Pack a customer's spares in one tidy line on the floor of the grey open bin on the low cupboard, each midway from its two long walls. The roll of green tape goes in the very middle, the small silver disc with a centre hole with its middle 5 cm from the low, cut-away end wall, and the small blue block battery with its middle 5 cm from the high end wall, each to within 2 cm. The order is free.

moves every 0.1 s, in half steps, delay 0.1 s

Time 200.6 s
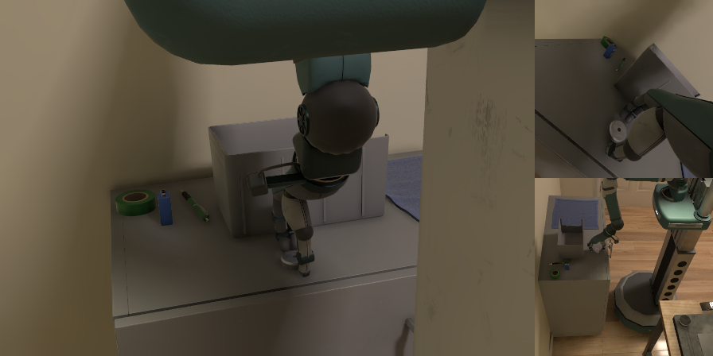C521 R508591424500600500474500597051t515513624i521580625m504580625e514451413

Rt500500501
Rt500506501i500494501m500495501
R500504500t500512500i500488500m500489500
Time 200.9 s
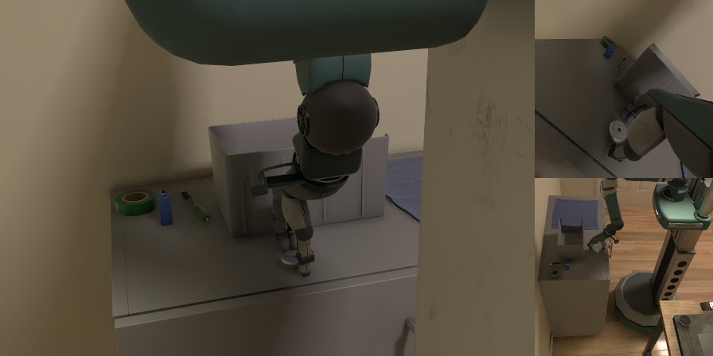C521 R508591424500600500474500597052t515513624i521580625m504580625e514451413

R500504500500500500500m500488500
Rt500512500i500486500m500488500
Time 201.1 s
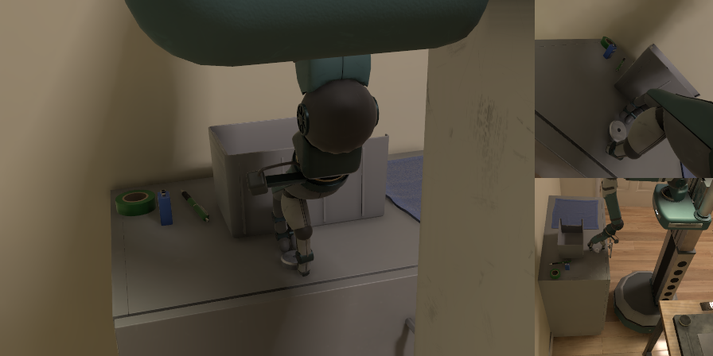C521 R507590424500600500474500597044t515517625i521577626m504575625e514451413

R502500500t500511500i500488500m500489500
R502482500t500501500i500499500m500500499
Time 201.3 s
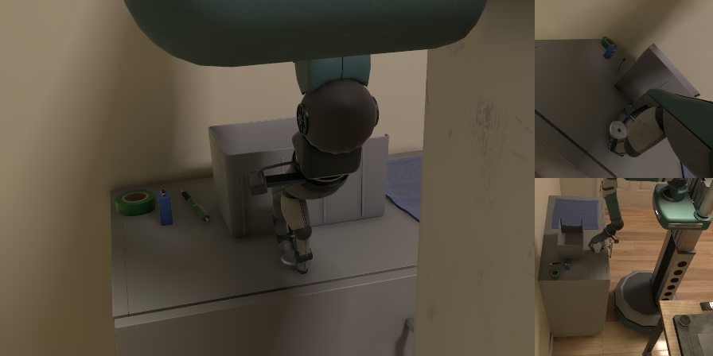C521 R507590424500600500474500597033t515521625i521569626m504568626e514451413

R502460498t501505498i500498498m500500498
R500426500t501510497i500497498
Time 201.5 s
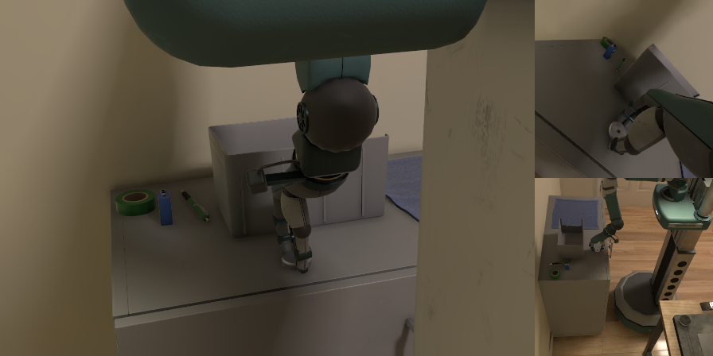C521 R507589424500600500474500597031t515520626i521567627m504566626e514450413

R500404502t501508498i500497499
R504392509500502500500t500508499i500494499m500496500
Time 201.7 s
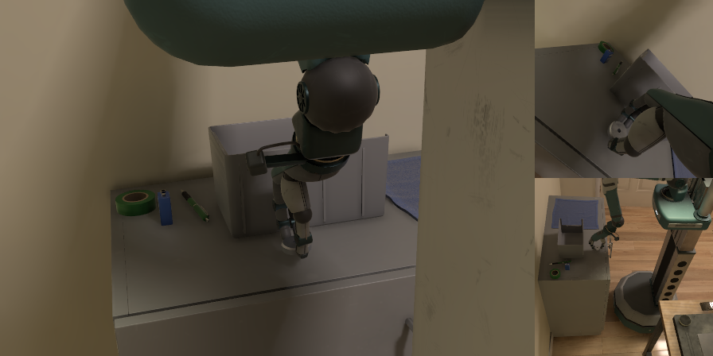C521 R508583424500600500474500597031t515522624i521568625m504568625e515443412

R510396521498504500500t500508499i499493499
R517408543498508500500t500509498m500495499
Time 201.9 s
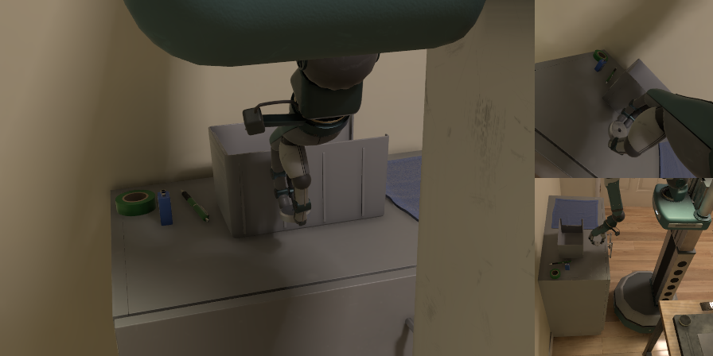C521 R508572425500600500474500597031t515522624i521569626m504568625e516431409

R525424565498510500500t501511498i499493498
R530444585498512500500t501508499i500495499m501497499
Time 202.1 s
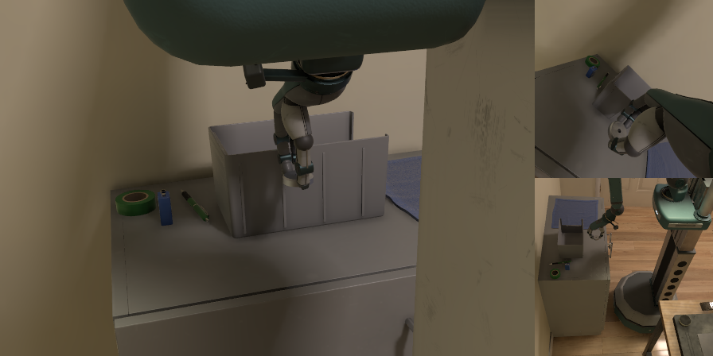C521 R509562429500600500477500597031t515522625i521568626m504567626e519421405

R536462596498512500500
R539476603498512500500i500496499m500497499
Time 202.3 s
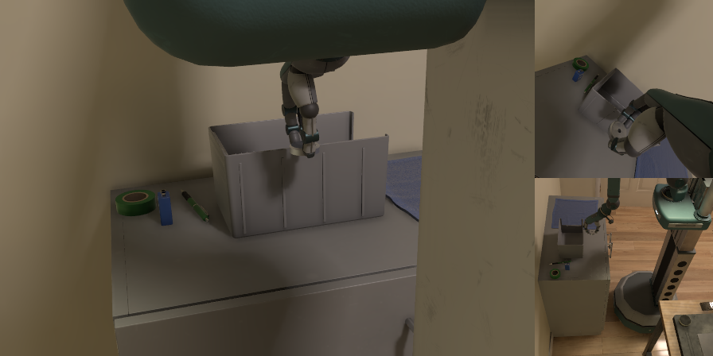C521 R512555437500600499481501598027t515524624i521566625m504566625e522414403

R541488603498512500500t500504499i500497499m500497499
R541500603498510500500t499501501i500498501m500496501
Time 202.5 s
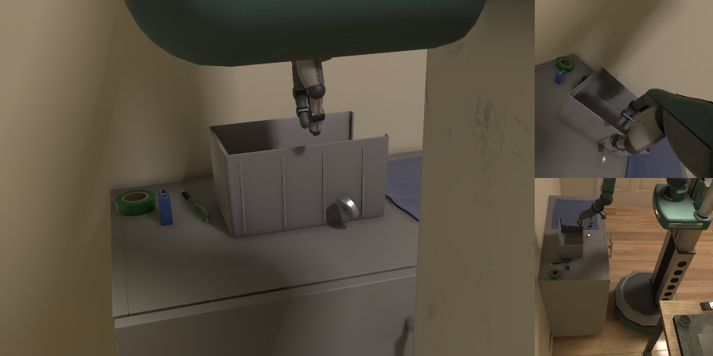C521 R516553447501600498485502599019t516529624i521563625m504564625e526413403

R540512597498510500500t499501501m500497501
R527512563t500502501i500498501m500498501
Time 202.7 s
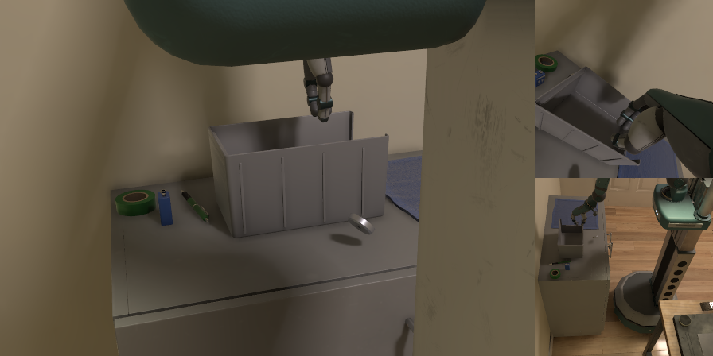C521 R520552458501600497489503599016t516531624i521561625m504562625e529415404

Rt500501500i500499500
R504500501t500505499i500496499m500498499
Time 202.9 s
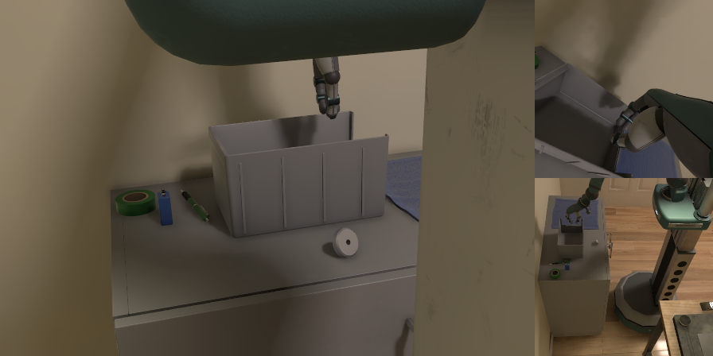C521 R523554466501600496492504600015t515531624i521561626m504560626e531418406

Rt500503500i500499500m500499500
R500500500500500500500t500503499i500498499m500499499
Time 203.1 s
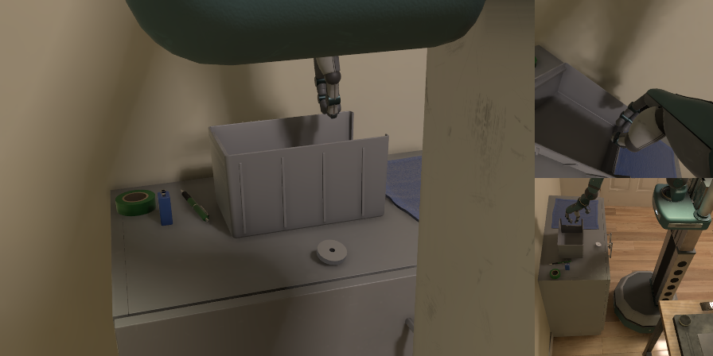C521 R523554466501600496492504600012t515532624i521559625m504559625e531419406

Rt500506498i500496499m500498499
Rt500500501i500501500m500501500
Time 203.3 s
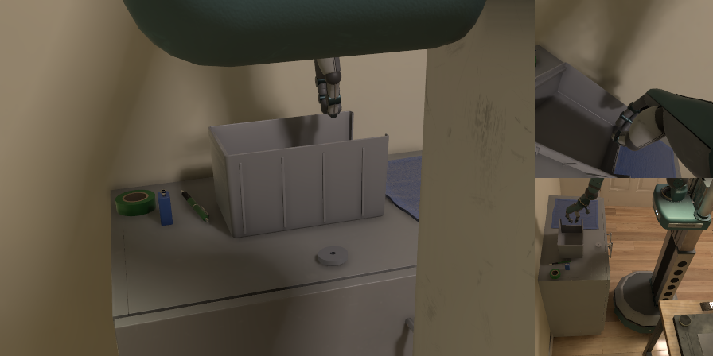C521 R523554466501600496492504600009t515535624i521558625m504559625e531419406

Rt500498501m500501501
R499496487t500485501i500515501m500513501
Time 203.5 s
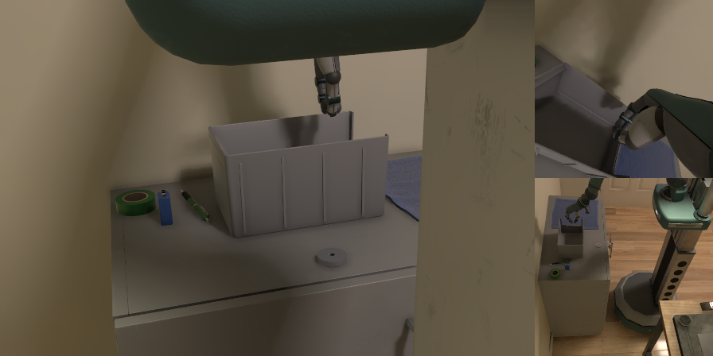C521 R523554466501600496492504600005t515537623i521556624m504558625e531418406

R497486460t500478500i500522500m500517500
R493478431502498500500i500519500m500518500
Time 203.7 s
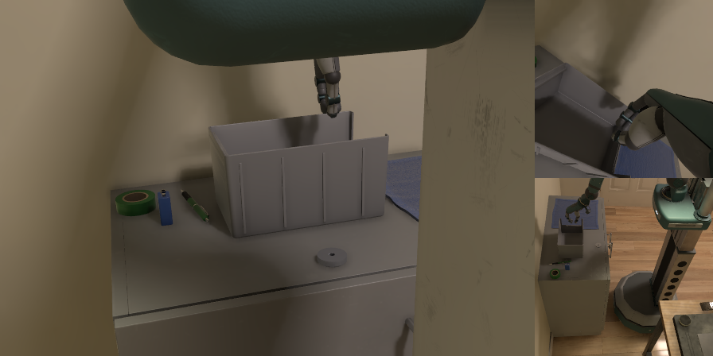C521 R523554465501600496492504600015t515532624i521562625m504562625e531418406

R492472406504496501500i500510500m500511500
R491482392502496500500
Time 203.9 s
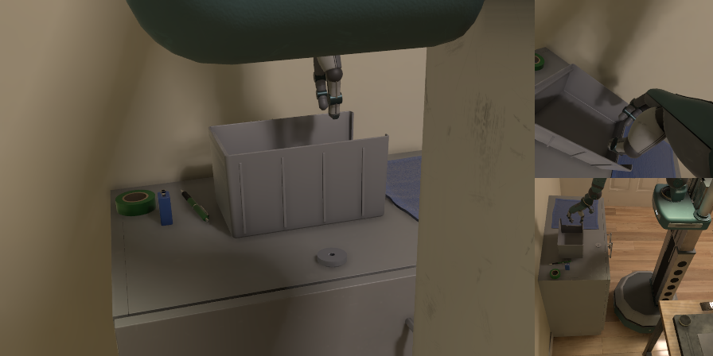C521 R522551459501600497492503600044t515517624i521577625m504575625e530414404

R492500390502494500500
R492532400
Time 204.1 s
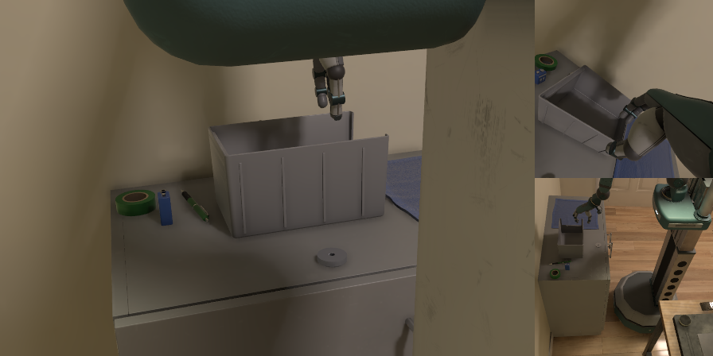C521 R521549448501600499490501599051t515514624i521580625m504580625e530410401

R493566421500496500500
R493592439500496500500
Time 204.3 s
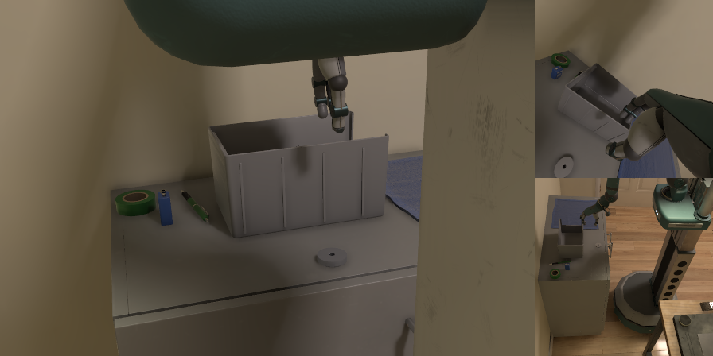C521 R521551437501600500488500599052t515514624i521580625m504580625e528411401

R493604456
R496600464
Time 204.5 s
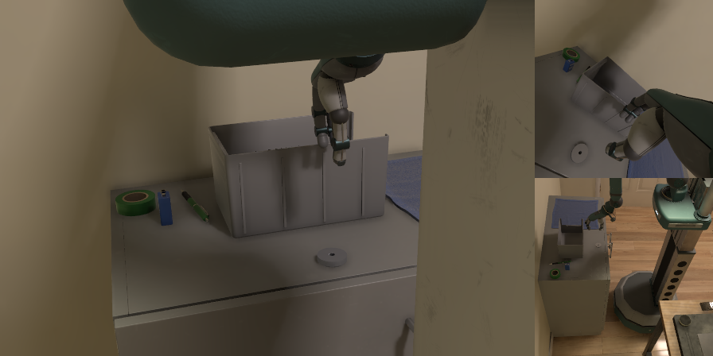C521 R520560430501600500487500599052t515514624i521580625m504580625e527419406

R498582473502498500500
R500554482
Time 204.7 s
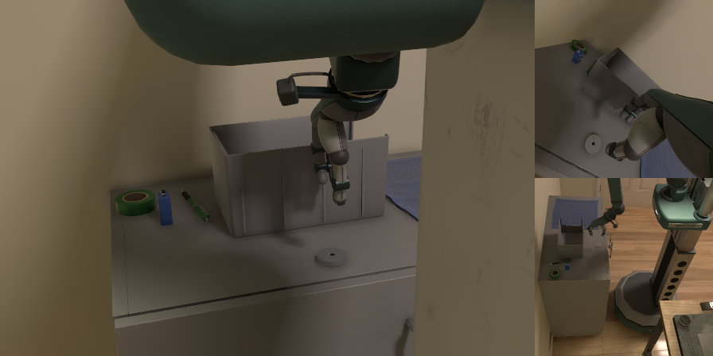C521 R520571427501600500486500599052t515514624i521580625m504580625e526431411

R500524492
hold
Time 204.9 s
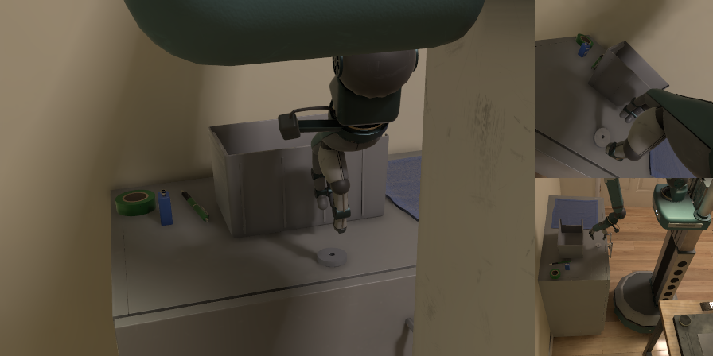C521 R520577424501600501486499599052t515514624i521580625m504580625e525438413

hold
R498518500
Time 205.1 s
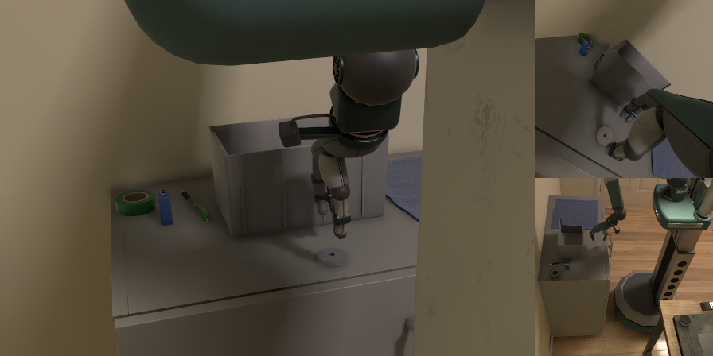C521 R520578424501600501486499599052t515514624i521580625m504580625e525439413

R498536500498500500500
R498550502
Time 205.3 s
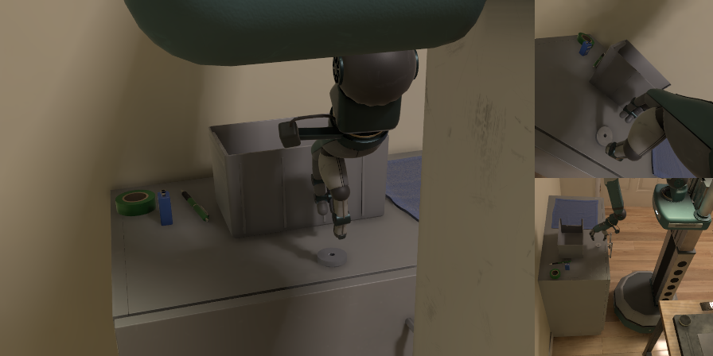C521 R520579424501600501486499599052t515514624i521580625m504580625e525440413

R498552502
R498544500
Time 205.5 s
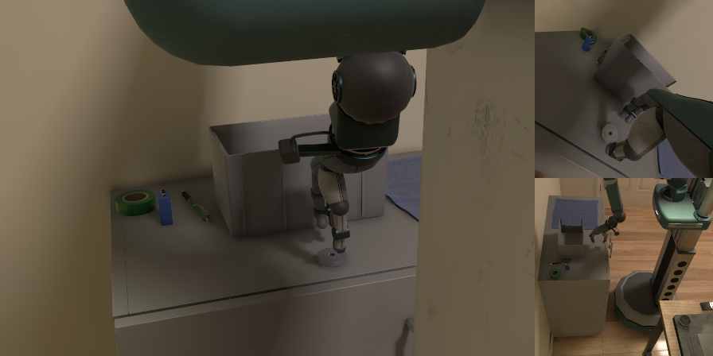C521 R519584424501600500485500599052t515514624i521580625m504580625e524445414

R500530500500500500500
R500514500
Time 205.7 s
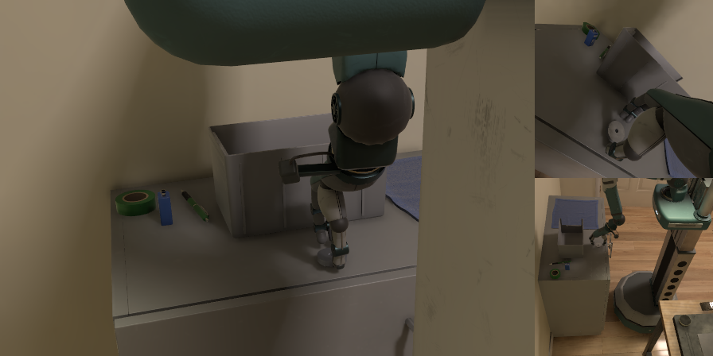C521 R519589424500600500485500599052t515514624i521580625m504580625e524450415

hold
Ri500501500m500501500
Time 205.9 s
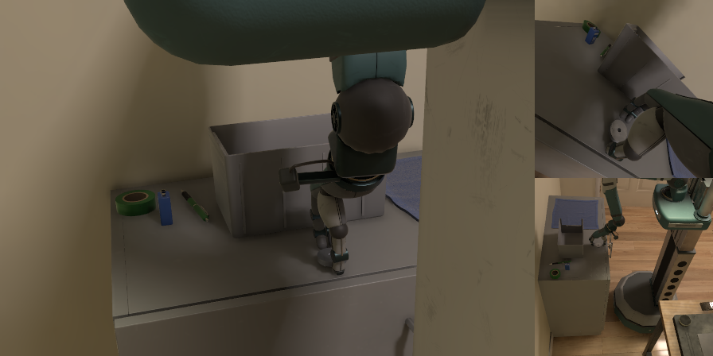C521 R519591424500600500485500599051t515514624i521580625m504580625e524452415

hold
Rt500507500i500494500m500495500
Rt500512500i500488500m500489500
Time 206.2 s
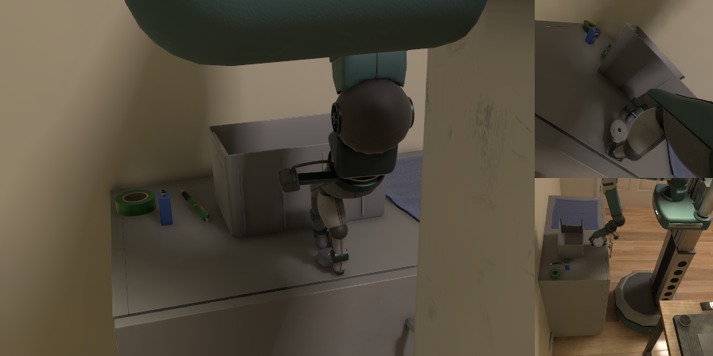C521 R519591424500600500485500599051t515514624i521580625m504580625e524452415

Rt500512500m500488500
Rt500511500i500488500m500488500
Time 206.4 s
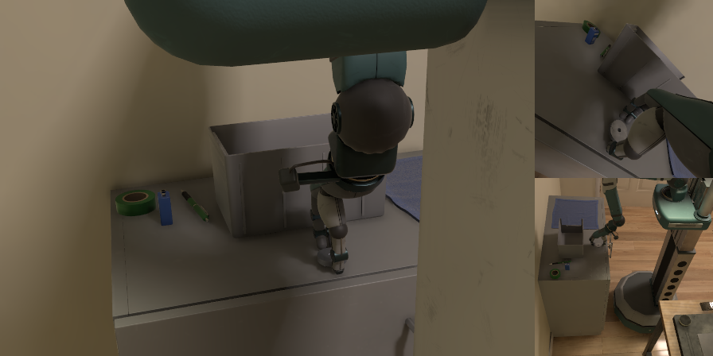C521 R519591424500600500485500599043t515518624i521576625m504575625e524451415

Rt500511500i500488500m500489500
Rt500502499i500499499m500501499
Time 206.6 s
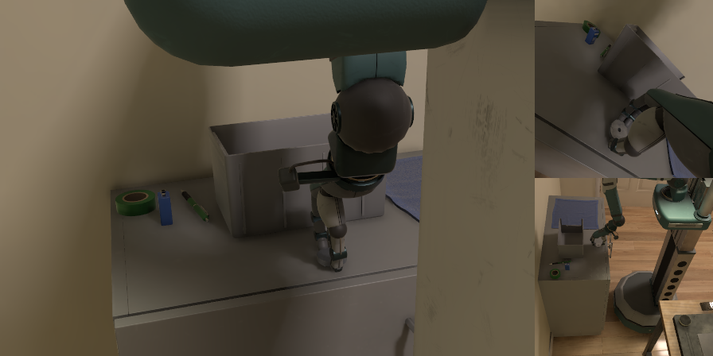C521 R519590424500600500485500599032t515522625i521570626m504568625e524451415

Rt501505498i500498498m500502499
Rt501509497i500497498
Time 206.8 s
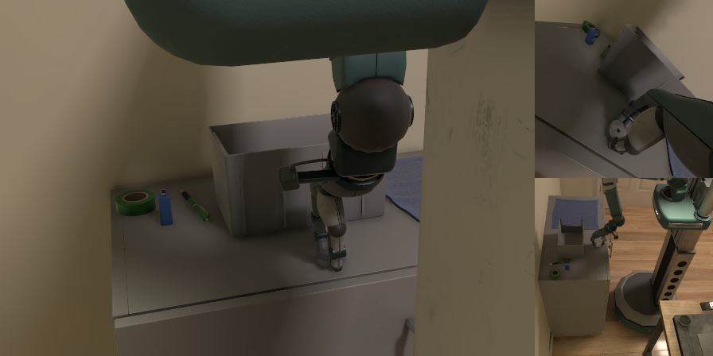C521 R519590425500600500485500599030t515522625i521568626m504566626e524451415

R500502498i500495499m500499499
R500486498t501508499i500494499m500497499
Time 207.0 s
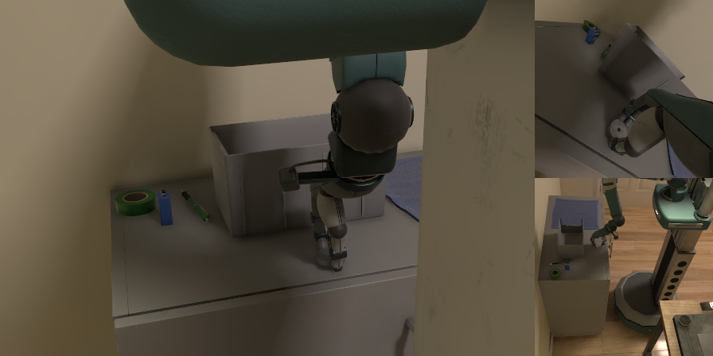C521 R519591424500600500485500599031t515523624i521569625m504568625e524451415

R502464500
R502434502
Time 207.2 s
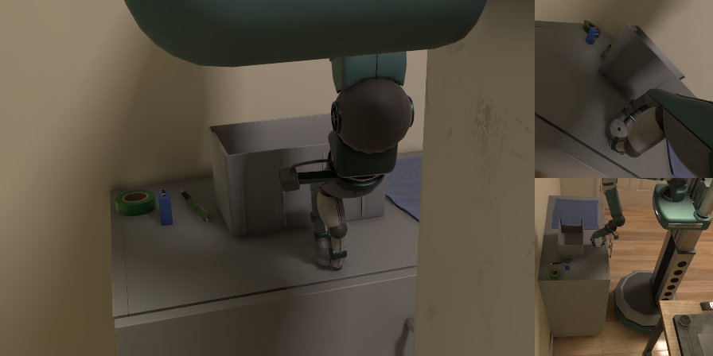C521 R519590424500600500485500599030t515524624i521570625m504568625e524451415

R502412502
R501400513
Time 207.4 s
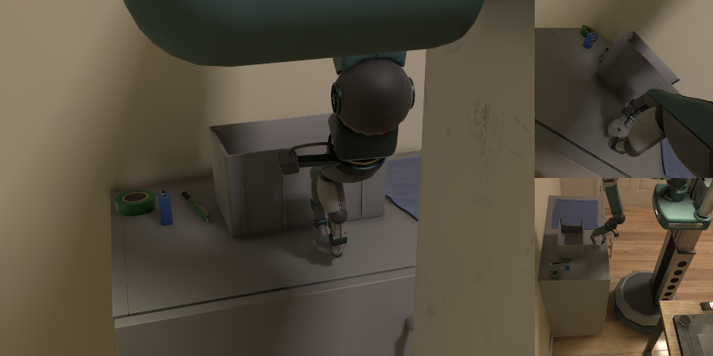C521 R519584424500600500485500599030t515523624i521569625m504567625e524444414

R502400527498502500500
R506408546
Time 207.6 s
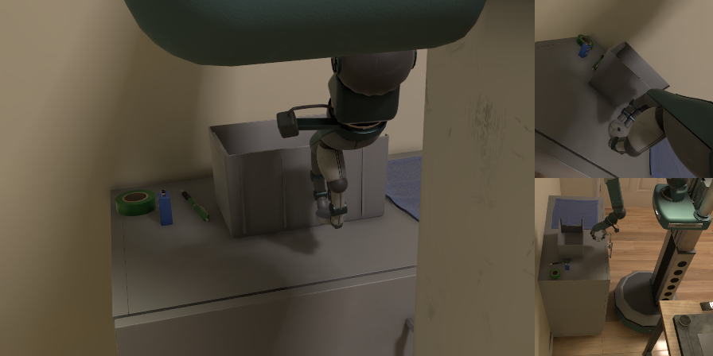C521 R519573425501600500485500599030t515523624i521569625m504567625e525434412

R508420563498504500500t500507499
R511434580498504500500t500505499i499496499m500499500
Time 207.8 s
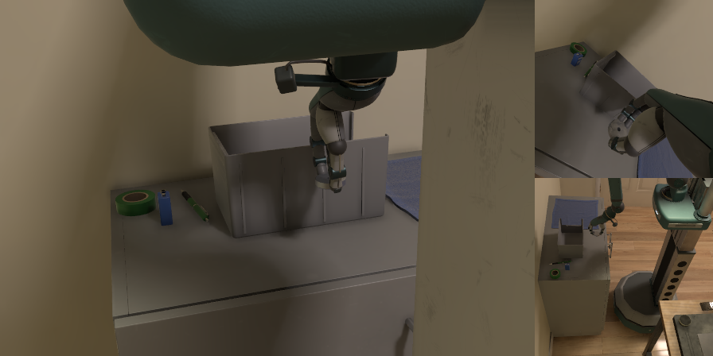C521 R520564430501600499486501599030t515523624i521569625m504567625e526423408

R511446590498504500500
R513460599498504500500
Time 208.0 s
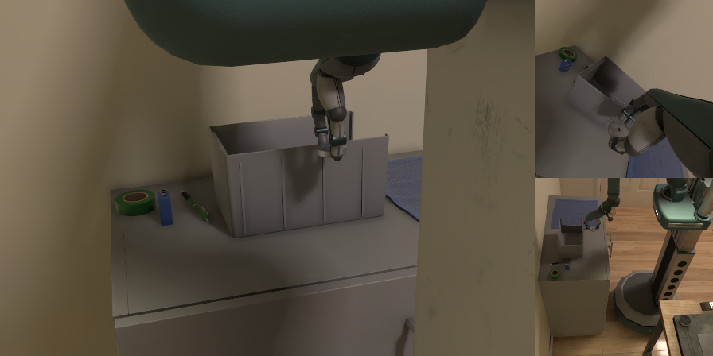C521 R521557437501600499488502599030t515523624i521569625m504567625e528415404

R514474602498504500500
R514494602498504500500
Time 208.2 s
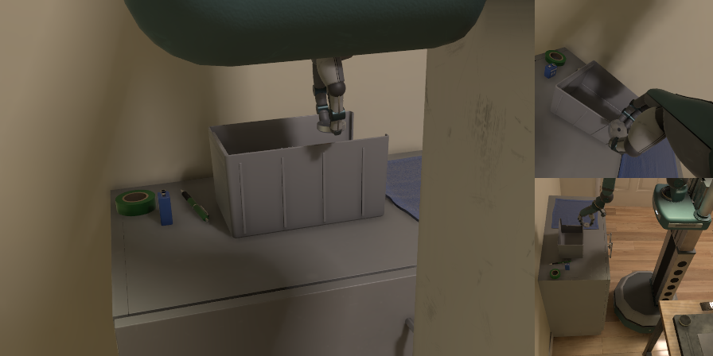C521 R522552447501600498489502599030t515523624i521569625m504567625e530412403

R513512597498504500500t500507499
R509524578i500494499m500498499
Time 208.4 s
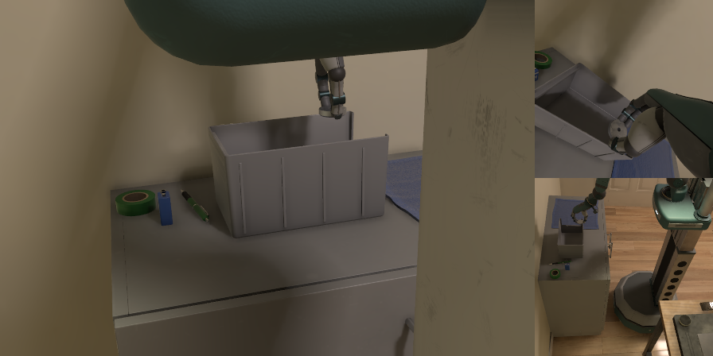C521 R523551458501600497491504600030t515523624i521569625m504567625e531414404

R507526553500502500500t500508498
R505516526
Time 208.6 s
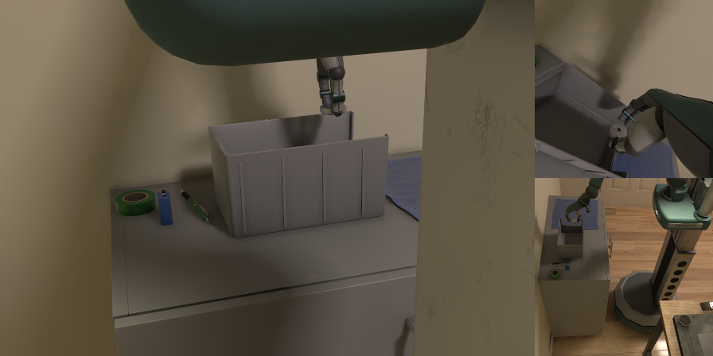C521 R524553467502600495492505600030t515523624i521569625m504567625e531418406

hold
Rt500507499i500495499
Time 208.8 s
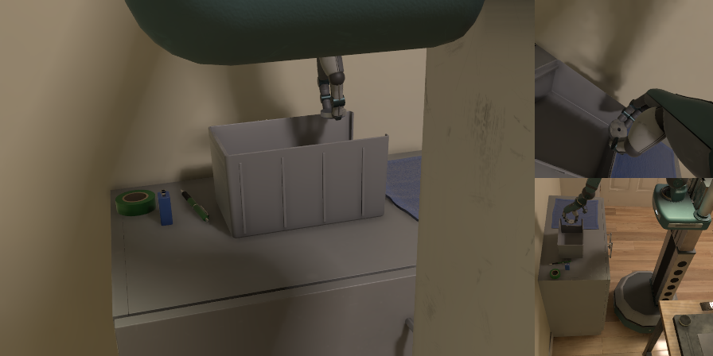C521 R524556470501600495493505600030t515523624i521569625m504567625e532421408

Rt500505499i500496499
R500506500
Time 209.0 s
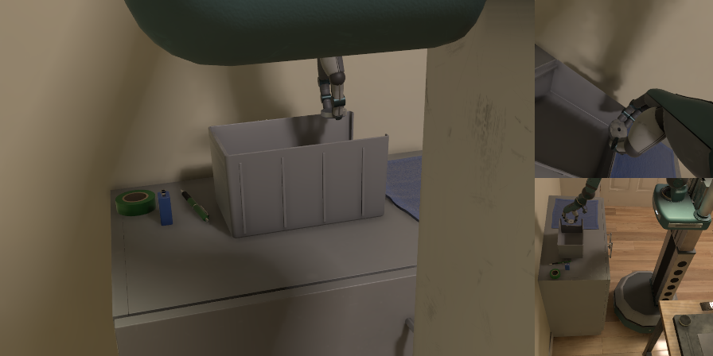C521 R525555470501600496493504600030t515523624i521569625m504567625e532421408

R500530500m501499500
R500560500t501506499
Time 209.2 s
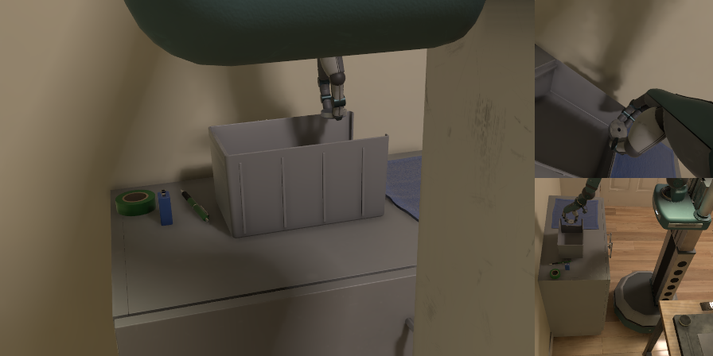C521 R525556470501600496493504600030t514523624i521569625m504567625e532421408

R500588500
R500602502
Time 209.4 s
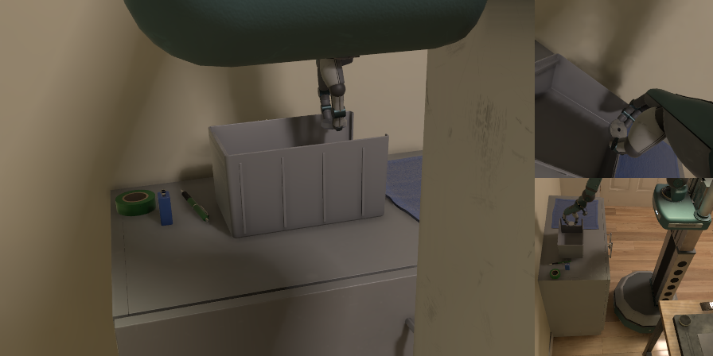C521 R525562470502600496493504600030t514523624i521569625m504567625e532426410

R500606500t501507499i500495499m500498499
R500598500t501508499i500494499
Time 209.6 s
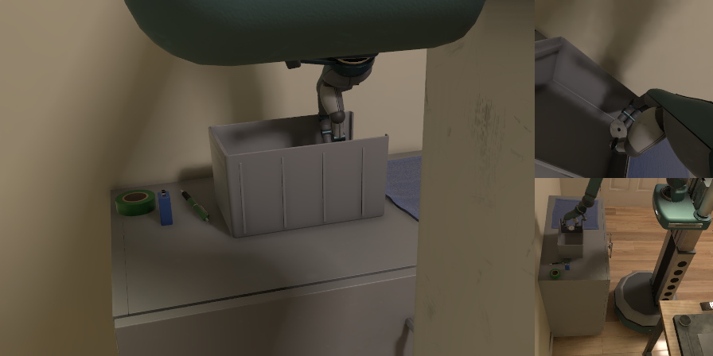C521 R524572470502600495493505600030t515523624i521569625m505568625e531436413

R500576500
R500550500t501508499
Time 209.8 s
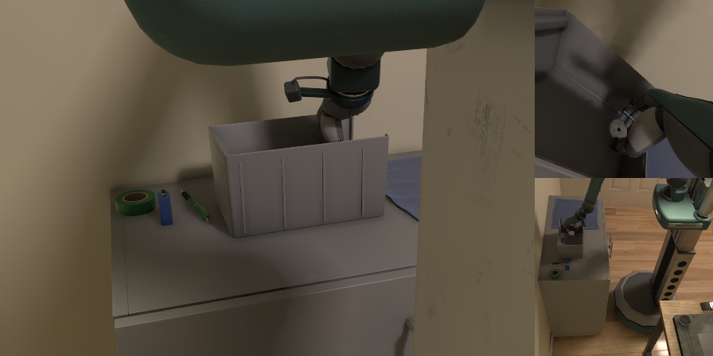C521 R524583470502600495493505600030t515523624i521569625m505567625e531445415

R502524500i499494499m500498500
hold
